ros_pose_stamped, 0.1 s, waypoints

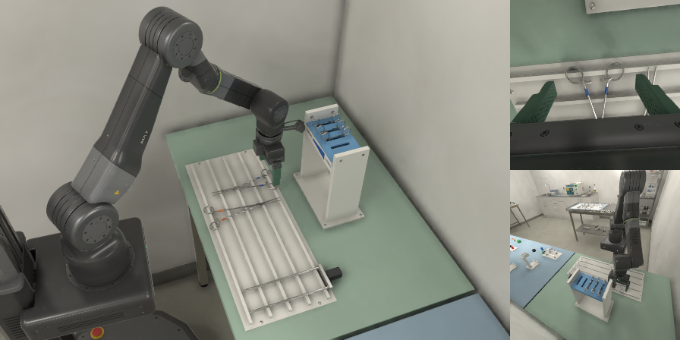R 551 203 57, 0 0 -100, 7 -100 0, 98. Base. Camera 242 -815 1142, 18 68 -72, 96 -26 -1
pose: {position: {x: 0.5508, y: 0.2028, z: 0.0572}, orientation: {x: -0.999, y: -0.033, z: 0.002, w: 0.002}}
gripper: {position: 0.0983}
base: {forward: 0.0000, left: 0.0000, turn_left: 0.000}

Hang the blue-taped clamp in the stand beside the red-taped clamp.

pose: {position: {x: 0.5512, y: 0.2028, z: 0.0372}, orientation: {x: -0.999, y: -0.033, z: 0.002, w: 0.002}}
